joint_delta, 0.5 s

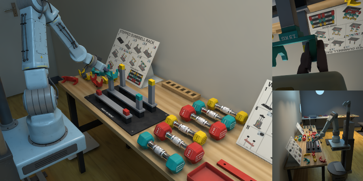R joints -68 29 -38 135 41 -26 11, 491 212 168, 77 0 -64, 2 100 1, 11. Torso joints 510. Base. Camera -183 -962 745, 53 70 -47, 79 -61 -2

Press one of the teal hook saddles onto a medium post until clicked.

R518517523505493470531489
